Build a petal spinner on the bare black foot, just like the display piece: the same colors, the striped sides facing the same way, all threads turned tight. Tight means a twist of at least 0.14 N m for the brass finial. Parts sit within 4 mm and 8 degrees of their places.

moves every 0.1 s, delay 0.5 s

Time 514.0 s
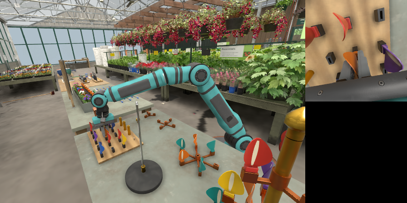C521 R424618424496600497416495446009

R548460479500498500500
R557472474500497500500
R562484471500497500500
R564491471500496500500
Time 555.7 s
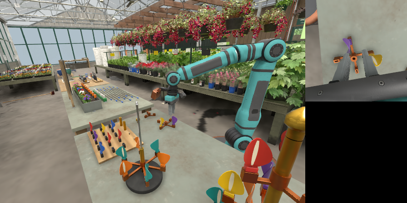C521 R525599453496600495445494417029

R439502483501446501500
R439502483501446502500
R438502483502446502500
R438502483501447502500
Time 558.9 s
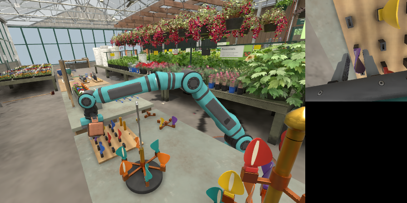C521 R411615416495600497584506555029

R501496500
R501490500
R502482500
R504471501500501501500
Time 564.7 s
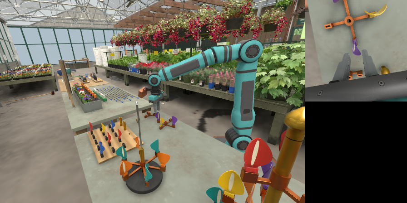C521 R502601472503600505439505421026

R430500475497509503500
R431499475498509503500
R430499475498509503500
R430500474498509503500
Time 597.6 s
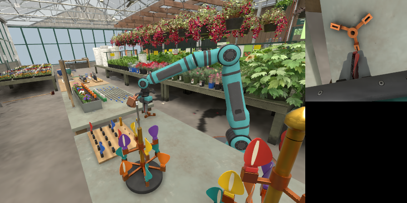C521 R480614497496600504577506437009

R501506500
hold
hold
R501499500500500500517
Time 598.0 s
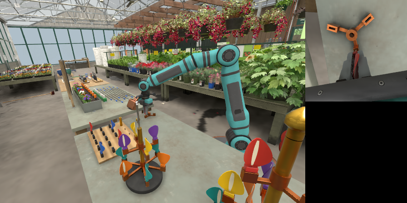C521 R481618497495600504577506437009

hold
hold
hold
R501497500
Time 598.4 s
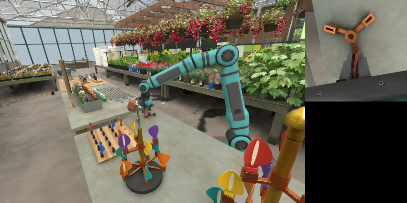C521 R481621497496600504577506437009

R501488500
R501477500
R501466500
R501460499500501500500
R496461491500503500500
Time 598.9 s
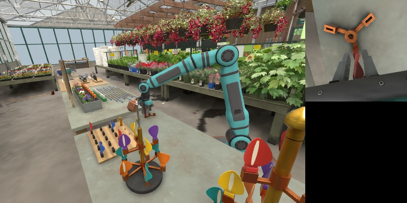C521 R481621497496600504577506437026

R491467479499507500503
R482476462499519499500
R476483449498531499500
R473490443498543499500
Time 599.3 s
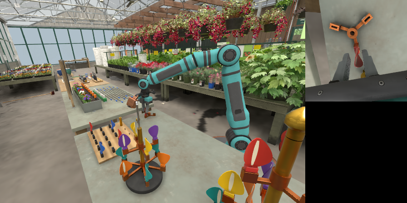C521 R480612497496600504577506437026

R474494442497549499500
R473497442496552500500
R473497442496553501500
R473498443496553501500
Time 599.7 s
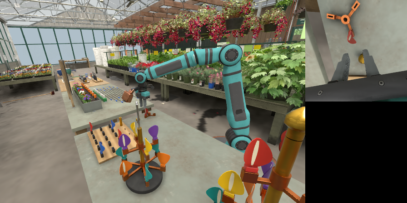C521 R476601487497600504565505425029

R473498443496553501500
R472498442497553502500
R471498442497550502500
R471497442498541502500
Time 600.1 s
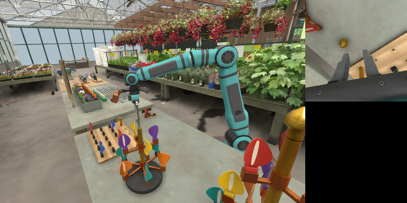C521 R466599464500600501507501400029

R473498445498529502500
R478498454499516501500
R485498467499507501500
R492498483
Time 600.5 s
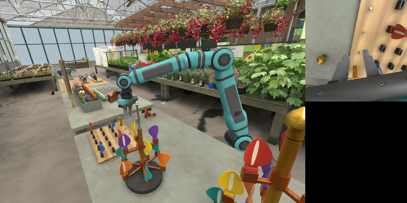C521 R456599442498600498441497420029

R498498493
hold
hold
hold
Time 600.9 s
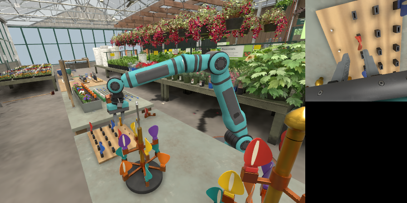C521 R447598422495600497417495445029

R502506500
R502515500
R502526500
R502532500
R501532500
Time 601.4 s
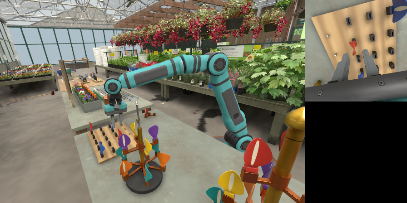C521 R445598419495600497416494446029

R501527500
R501520500
R502514500
R502507500
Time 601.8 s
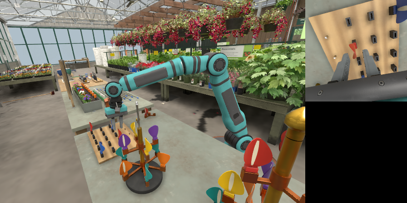C521 R446604419495600497416494446029

R501501500500500500471
hold
hold
hold
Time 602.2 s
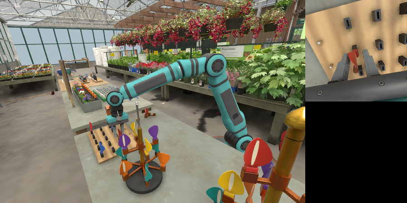C521 R446615419495600497416494446029

R501497500
R501490500
R501482501
R504475504
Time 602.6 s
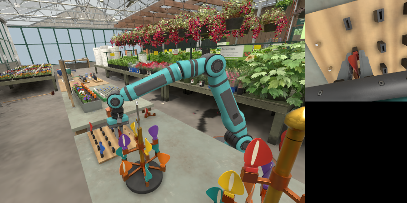C521 R446617418495600497416494446010

R508472510
R518476525
R528483540
R536492552
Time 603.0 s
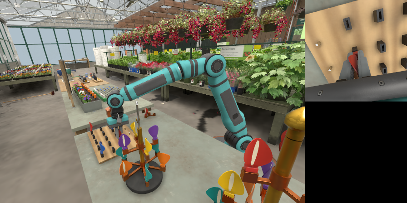C521 R446617419495600497416494446009

R538497557
R539501558501499500500
R540502558501497500500
R540503558501490500500
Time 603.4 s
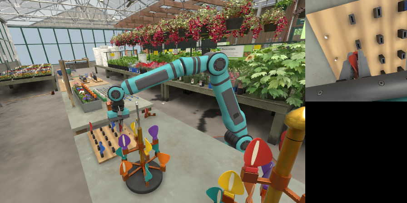C521 R448608423495600497416494446009

R541503558501481500500
R540504558501472500500
R540503558501467500500
R540503558501464500500
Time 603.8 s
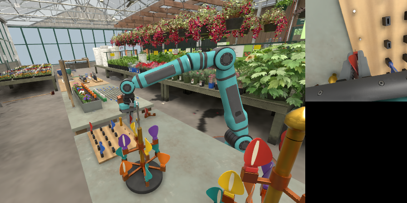C521 R461606444495600496416494445009

R540502558501464500500
R540503557501468499500
R538503554501475499500
R530502544500485500500
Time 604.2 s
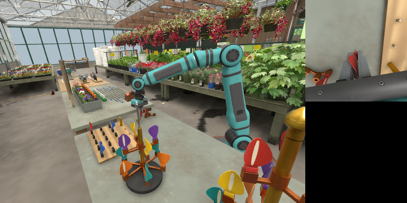C521 R475608466495600495431494428009

R522501532500493500500
R513500517
R506499507
hold
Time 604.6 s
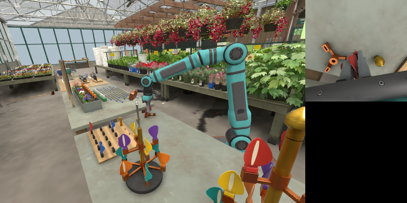C521 R489610489498600494470494405009

hold
hold
R501504500
R501510500500499500500
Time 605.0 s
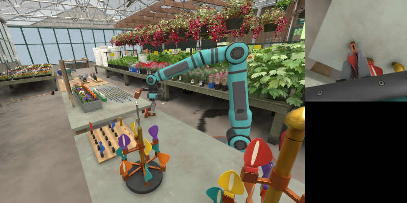C521 R497611503499600494483494402009

R501513501
R501512501
R502511500
R502511500
R501510500
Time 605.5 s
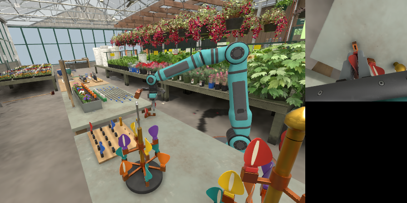C521 R498611503499600494483494402009

R500510500
R501506500
hold
hold
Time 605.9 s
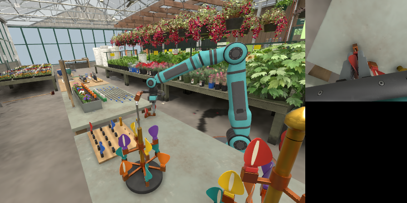C521 R498616503499600494484494401009

hold
R501499500500500500516
hold
hold
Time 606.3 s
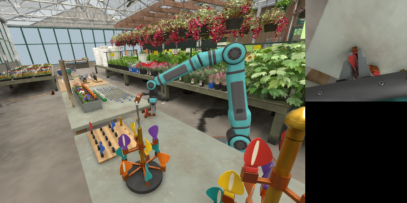C521 R498620503499600494484494401009

hold
R501497500
R501487500
R501476500
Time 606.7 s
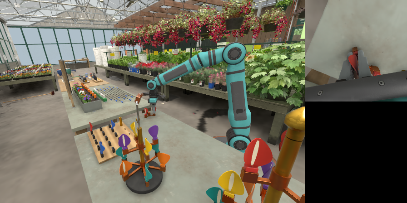C521 R498620503499600494484494401020

R501463500
R499455499
R490453494500502500500
R477456488500503500504
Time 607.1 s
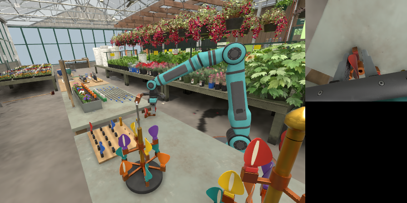C521 R498620503499600494484494401025

R460467479500506500500
R448478472500509500500
R441488468500513500500
R438495467500516501500
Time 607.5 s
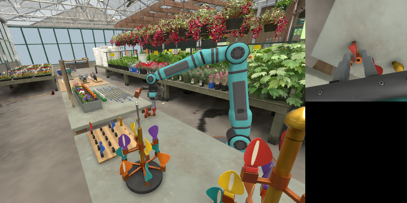C521 R497606503499600494484494401025

R438499466499518501500
R439501466499518501500
R438502466500518500500
R438502467500518501500
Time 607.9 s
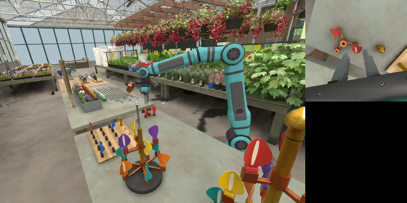C521 R482595494499600495475495403029

R438503467500518501500
R439502467499518501500
R439502467499518501500
R438502467500518501500
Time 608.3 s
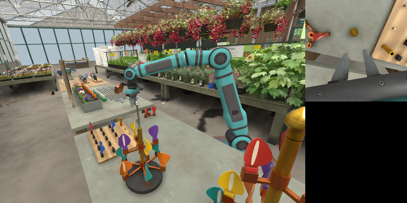C521 R458595480498600495453495412029

R439502467500517500500
R439502467500515500500
R440502468499511501500
R443502469499507501500
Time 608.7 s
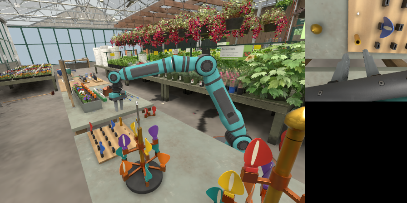C521 R435596467496600496434495425029

R454501475
R467501482500501500500
R483499490
hold
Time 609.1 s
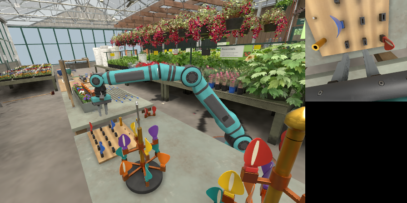C521 R411597453496600497419495442029

hold
hold
hold
hold
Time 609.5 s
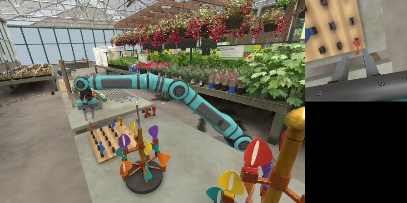C521 R395598443496600497416495445029

R501506501
R501515501
R501526501
R501532500
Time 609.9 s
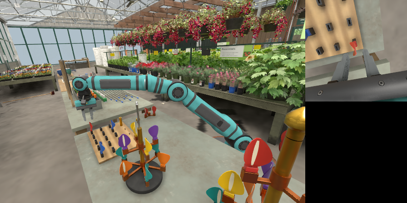C521 R394598443495600497417495445029

R501531500
R501527500
R502520500
R502514500
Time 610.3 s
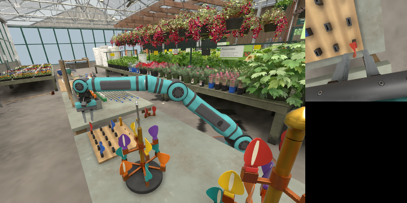C521 R394602443495600497417495445029

R502506500
R501501501500500501471
hold
hold
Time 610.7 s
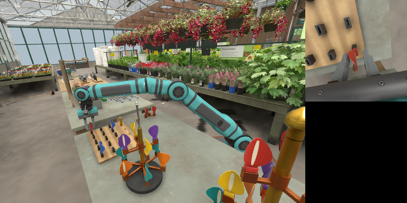C521 R394615443496600497417495445029

hold
R501497500
R501490500
R502481500
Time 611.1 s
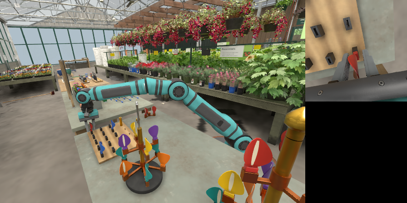C521 R394618443495600497417494445017

R505470502500499500500
R511464506500496500500
R525466518500488500500
R540472529500478500500
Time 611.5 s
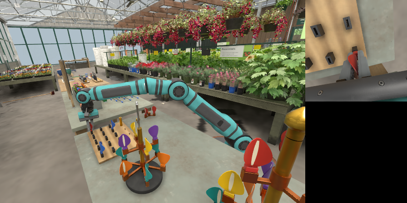C521 R394617443495600497417494445009

R551482536500465500500
R554491538500455500500
R552499537500448500500
R550503536500445500500
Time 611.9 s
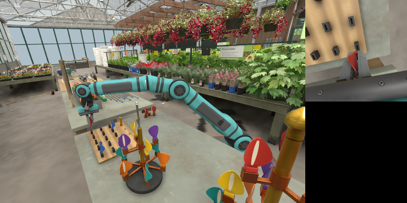C521 R396607445495600497419494442009

R549504534501444500500
R549504535501444500500
R549504535500444499500
R549504536500444499500
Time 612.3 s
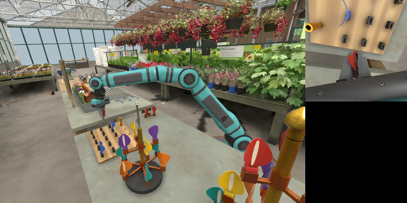C521 R414601459497600495455494411009

R549505535500444499500
R549504535500444500500
R548504535500444500500
R548504536501445500500
